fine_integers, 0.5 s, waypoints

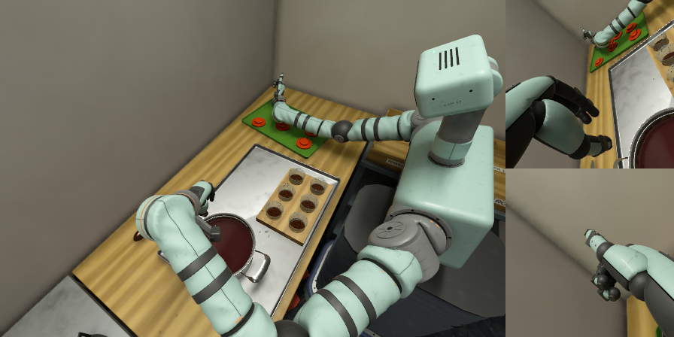R 776 -407 152, 94 -25 22, -27 -96 6, 0, tips 55 80 67, 20 38 64, 5 35 62. L 520 359 264, 10 -15 -98, -37 91 -17, 27, tips 12 -19 105, 17 -58 105, 4 -59 105. Base. Camera 246 562 772, 36 -54 -76, -84 -54 -2
77599,-40696,15246,18160,-1848,22440,0,5479,7953,6676,1951,3796,6384,464,3514,6235,51969,35859,26415,-5969,29991,-2508,2656,1243,-1948,10477,1749,-5847,10539,360,-5881,10510,0,0,0

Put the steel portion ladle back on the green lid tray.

77640,-40710,15216,18156,-1820,22477,0,5408,7994,6679,1963,6804,8816,435,7017,9311,51978,35811,26455,-5982,29966,-2534,2620,1240,-1958,10477,1679,-5835,10520,362,-5887,10508,5,26,2
